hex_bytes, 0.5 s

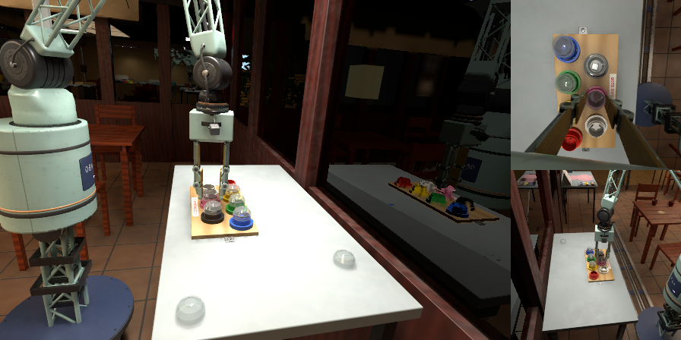R -113 334 796, 0 100 0, -100 0 -8, 48. Base. Camera 385, 2 31 95, 100 -7 0

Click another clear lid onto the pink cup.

7FF802897800800800C7B800800800
